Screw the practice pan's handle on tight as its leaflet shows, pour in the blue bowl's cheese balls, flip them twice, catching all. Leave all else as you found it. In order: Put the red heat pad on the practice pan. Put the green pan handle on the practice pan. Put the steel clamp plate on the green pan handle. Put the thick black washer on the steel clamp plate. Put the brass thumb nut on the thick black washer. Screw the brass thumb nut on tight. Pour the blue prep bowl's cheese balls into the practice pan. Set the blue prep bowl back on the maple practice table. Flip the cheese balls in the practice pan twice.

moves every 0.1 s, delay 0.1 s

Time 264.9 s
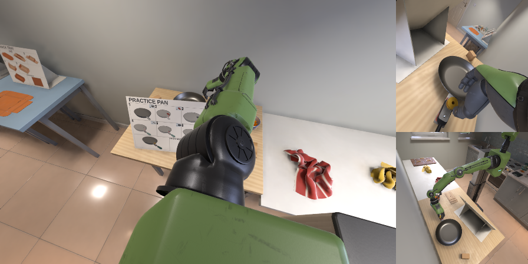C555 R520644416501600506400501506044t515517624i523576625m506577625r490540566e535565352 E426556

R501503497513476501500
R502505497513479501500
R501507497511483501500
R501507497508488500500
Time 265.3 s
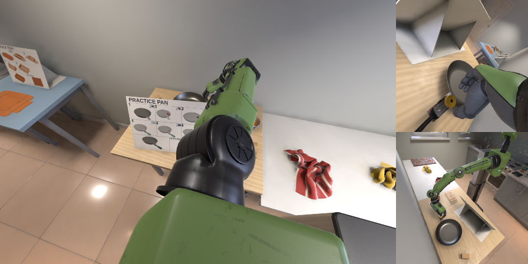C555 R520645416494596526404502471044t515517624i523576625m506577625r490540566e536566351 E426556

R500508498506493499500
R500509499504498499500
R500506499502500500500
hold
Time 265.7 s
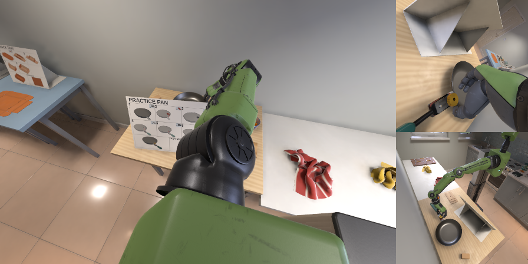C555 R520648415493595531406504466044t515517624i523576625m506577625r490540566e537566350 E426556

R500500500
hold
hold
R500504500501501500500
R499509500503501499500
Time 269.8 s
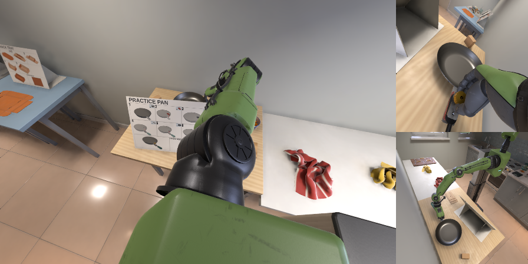C555 R520655416508600495411509545025t515523624i524564625m506563625r490542557e537565351 E426556

R504500503485539512500t502510498r500501499
R504501502485538514500t502511498m500494497
R505501501486533516500t502508499i499496499m500495498
R504501500489526516500
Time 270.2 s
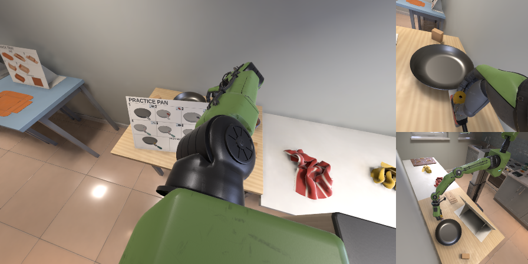C555 R521656416477594476448509585025t515523624i524564626m506563625r490543556e540569348 E426556

R502500500494515510500
R500500500498505504500t501509498
hold
hold
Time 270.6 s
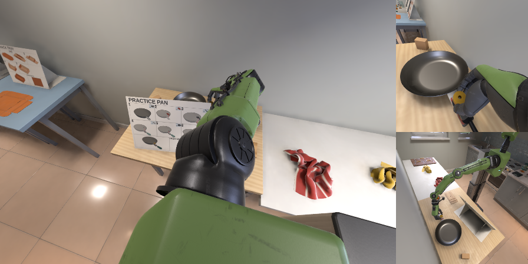C555 R521656416469592475455509589025t515523624i524564625m506563625r490543556e541572347 E426556

hold
hold
hold
R499499500
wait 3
Rt501505499i500498499m500498499
Rt500499500i500499500m500499500
Rt500498500i500502500m500502500
Rt500497500i500503500m500503500
Rt500497500i500505500m500504500
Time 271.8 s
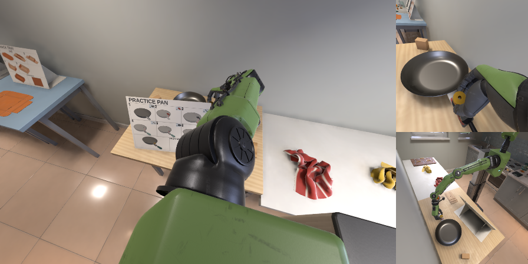C555 R520656416469592475455509589029t515520624i524565625m506564625r490543556e541572347 E426556

Rt500493500i500511500m500511500r500499502
Rt500496500i500509500m500510500r500499505
Rt501500500r500497506
R500500500m500503500r500498506
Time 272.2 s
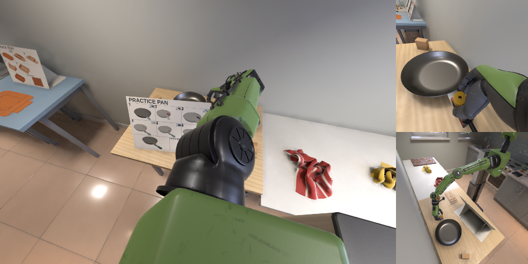C555 R520655416469592475455509589044t515515624i524575625m506575625r490541560e541572347 E426556

Rt500502500r500499505
R499499499503494496500t500501500
R497499498507482488500
R496498497513468482500r500500501
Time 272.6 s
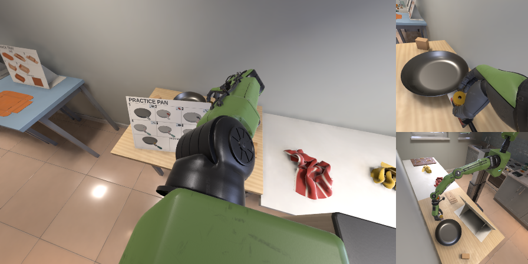C555 R520656416479595477446508584043t515517624i524576625m506576625r490540565e540570348 E426556

R495498496517458482500
R496499495518452485500
R497500494519449489500
R499500494521449493500
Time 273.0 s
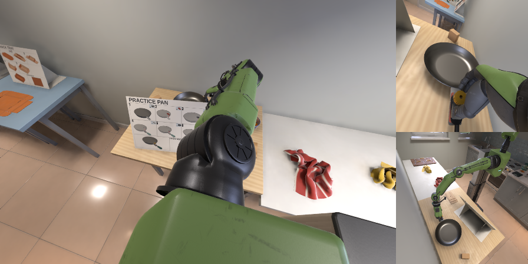C555 R520655415509600500407509536043t515518624i524576625m506576625r490540566e537565351 E426556

R501500495522449497500
R502500495522452501500
R503500495521459504500
R503501496516472505500
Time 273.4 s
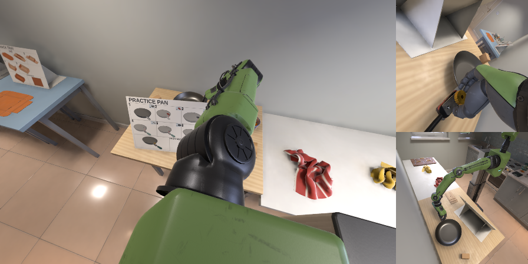C555 R520655415498594534404508472043t515518624i524576625m506576625r490540566e539568349 E426556

R501500498508487503500
R500500500503496501500
hold
hold
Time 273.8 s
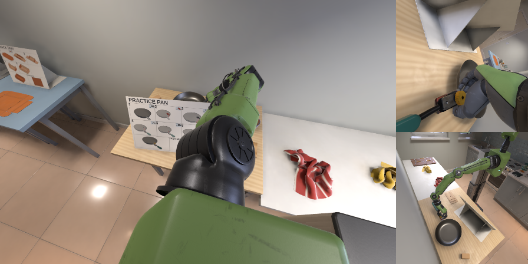C555 R520656415490591541408508461043t515518624i524576625m506576625r490540566e540569348 E426556

hold
hold
hold
R500500499
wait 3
Rt500505500i500495500m500495500
hold
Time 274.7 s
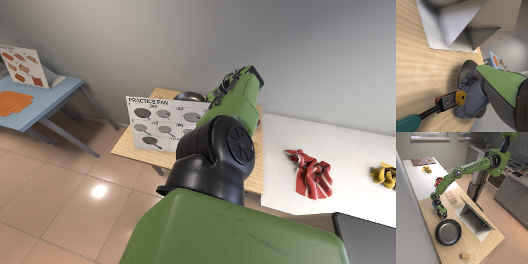C555 R520656415491591540408508461041t515518624i524575625m506575625r490540566e540569348 E426556

Rt500505500i500495500m500495500
Rt500504500i500495500m500495500
Rt500504500i500495500m500495500
Rt500504500i500495500m500495500
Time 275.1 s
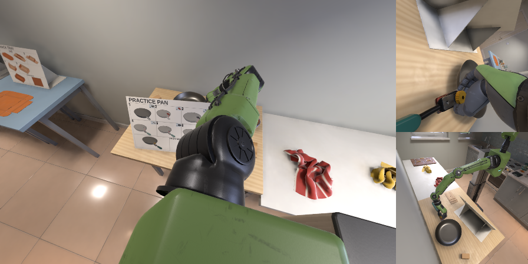C555 R520656415491591540408508461028t515524625i524567626m506568625r490540566e540569348 E426556

Rt500505500i500495500m500495500
Rt500502500i500499500m500499500
Rt500507498i499498499m500498499r500501499
Rt501512497i499496499m500496498r500500497
Rt501512497m500495498
Rt501512497i499493498m500493497r500500497
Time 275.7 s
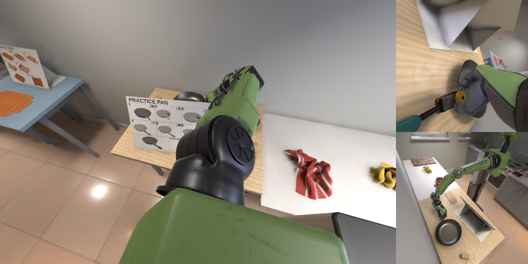C555 R520656415491591540408508461025t515526624i524566626m506567625r490540564e540569348 E426556

R499499500497505499500m500493498r500500497
R498499501491513497500
R497499502486523496500r500500497
R497499503483532496500
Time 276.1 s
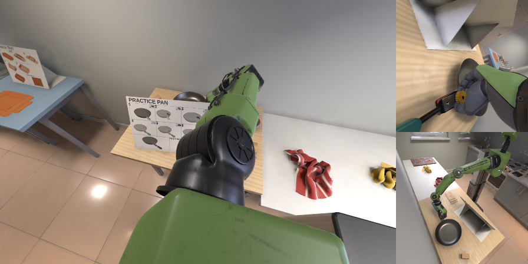C555 R520656415498594534404508472025t515526624i524565625m506566625r490540561e539567349 E426556

R498499504482538498500i499495499r500501497
R499499504482540500500
R501499504483540503500
R502500503484540505500r500501498
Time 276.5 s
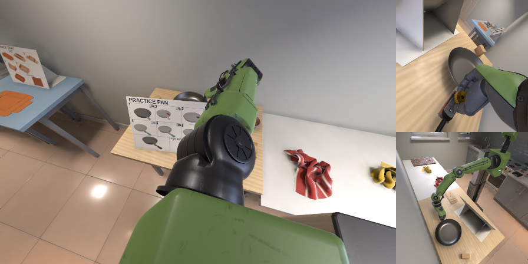C555 R520656415510599506403509523025t514526624i524565626m506566625r490541558e537565351 E426556

R503500503484541508500
R504499503484540511500t502509499i499496499m500496499r500501499
R505499502486536514500i499495499r499501500
R505500502488531515500t503510498m500495498
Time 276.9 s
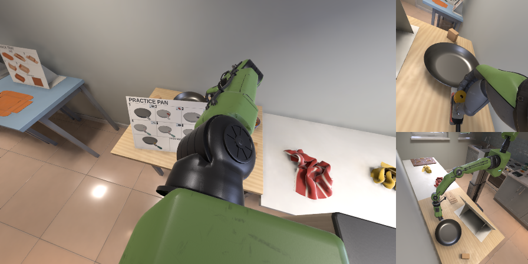C555 R521655415489597479433509574025t514526625i524566626m506566625r490542556e539568349 E426556

R504500501491521511500t503512497i499494498m500494498
R502500500496510506500i499493498
Rt502511497
hold
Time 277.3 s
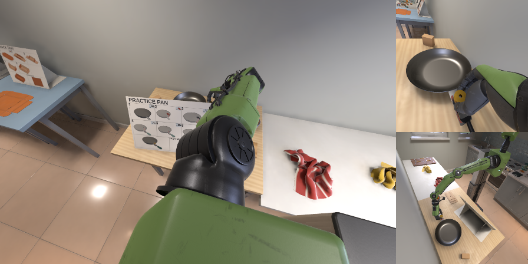C555 R521656415475593475448508585025t515526625i524566626m507566625r489543556e541571347 E426556

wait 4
R500498500
hold
hold
Rt502508498i499495498m499496499
Rt501507499i499495499m500497499
Rt501503500i500498500m500499500
Rt500499500i500501500m501500500
Rt500499500i500502500m500502500
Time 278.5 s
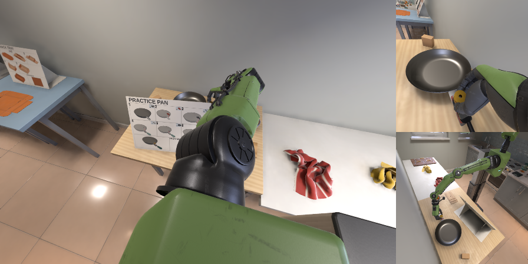C555 R521655416475594475448508585028t515524625i524568626m507567626r489543556e541571348 E426556

Rt500497500i500503500m500503500
Rt500497500i500504500m500504500
Rt500493500i500508500m500508500r500499504
Rt500495500r501498506
Rr501498507
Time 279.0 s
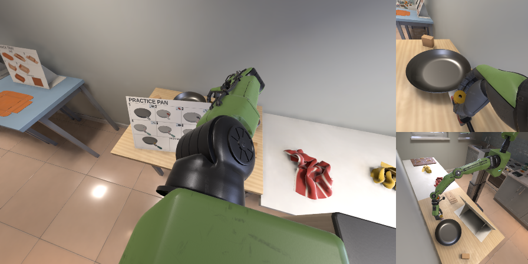C555 R521655416475594475448508585038t515520625i524573626m507573626r489542558e541571348 E426556

Rr500499505
Rr500500504
hold
R499500500500499499500
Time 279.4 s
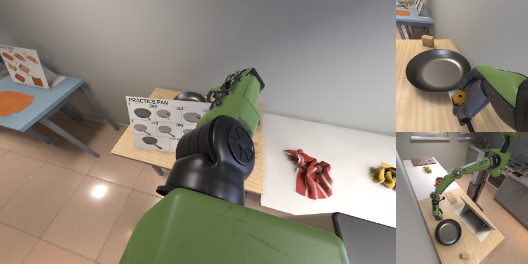C555 R521655416475594475448508585043t515518625i524576626m506576625r490541565e541571348 E426556

R498500499504491494500
R497499499509479488500
R496499497514466485500
R495499496517457485500
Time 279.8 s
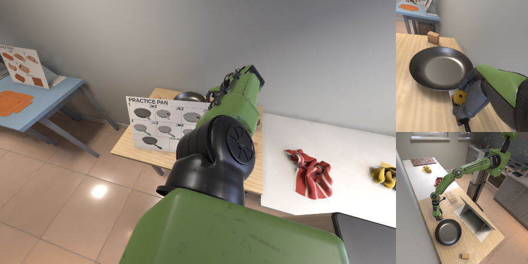C555 R521655416494598482428508568043t515518625i524576626m506576625r490541566e539567350 E426556

R496500496519453488500
R498500496519452491500
R500500495520452495500
R501500495521452499500
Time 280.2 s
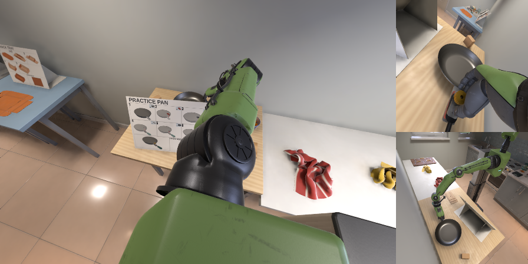C555 R520655415510599513401509510043t515518625i524576626m506576625r490541566e537565351 E426556

R502501495521457503500
R503501496520465505500
R502500497513478504500
hold
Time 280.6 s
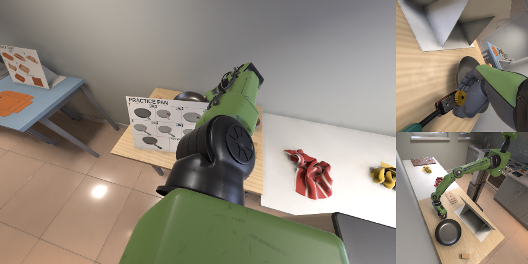C555 R521656415492592539407508463043t515518625i524576626m506576625r490541566e540569349 E426556

R499500500501498500500
hold
hold
Rt500504500i500496500m500497500
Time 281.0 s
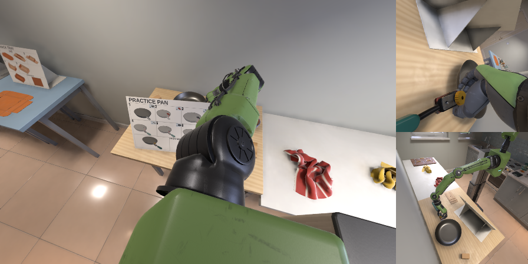C555 R520656415491591540408508462043t515518625i524576626m506576625r490541566e540569349 E426556

Rt500506500i500493500m500495500
Rm500495500
Rt500505500i500493500m500495500
Rt500505500i500493500m500495500
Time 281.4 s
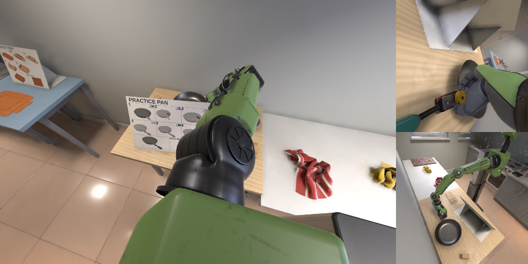C555 R520656415491591540408508462030t515524625i524568626m506570625r490541566e540569349 E426556

Rt500505500i500493500m500495500
Rt500500499i499497500m500495500
Ri499498499m500495500
Rt500505499i499495499m500499500
Rt500511498i499493498m500498498r500500499
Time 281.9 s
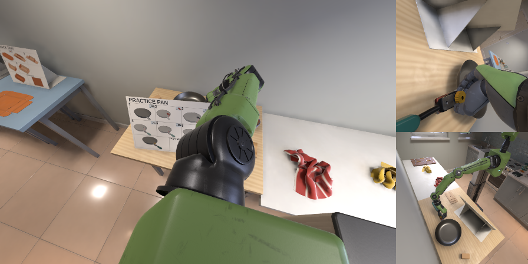C555 R520656415491591540408508462027t515523624i524565626m506565626r490541566e540569348 E426556

Rt501515497i499492498m500497498r500500497
R500499499
Ri499492498m500496499r500500497
Rr500500497
hold
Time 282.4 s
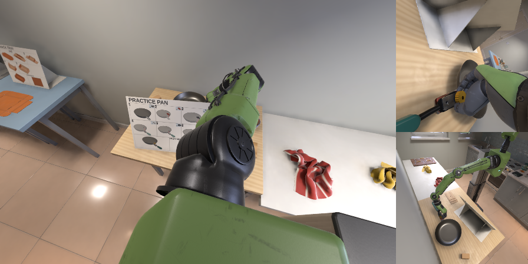C555 R520656414491591540408508462024t515525624i524564626m507565625r490541562e540569348 E426556

R499499500496507498500m499495498r500500497
R498499501490516496500r500501497
R498498502485526496500t502514497
R498499503482534497500r500501498
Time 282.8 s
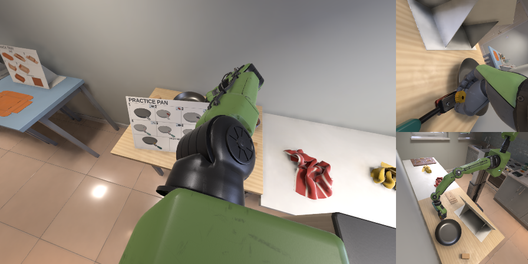C555 R520656415502596529402508480024t514526624i525564626m506565625r490542558e538567350 E426556

R499499504482539499500
R500499504483541501500t503514497i498491497r500501498
R501499504483541504500
R502499504484541506500
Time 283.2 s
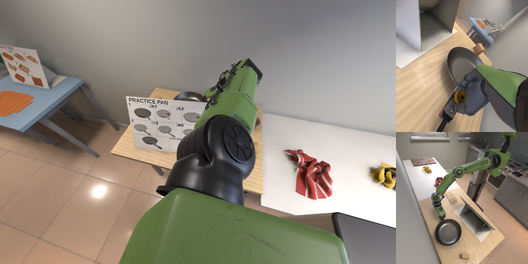C555 R520656415509600500406509534024t514526624i525565626m506565625r490543556e537565351 E426556

R504499504484540509500
R505499503485539512500
R506499502486534514500
R506499501488529514500
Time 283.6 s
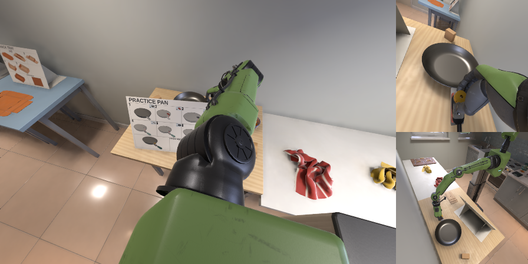C555 R521655415487597478436509576024t515526625i525565626m505565625r490543556e540568349 E426556

R504500501493518510500
hold
R500498500500501501500
hold
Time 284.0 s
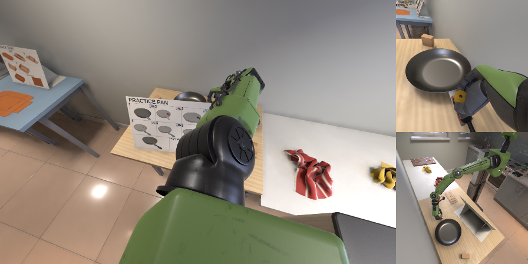C555 R521656416475594475448508585024t515526625i525565626m505565625r490543556e541571347 E426556

Rt502511498i498492498m501496499
R500499499500500500500t501505499i499497499m500498499
Rt500499500i500501500m500501500
Rt500498500i500502500m500502500
R500498500t500497500i500503500m500503500
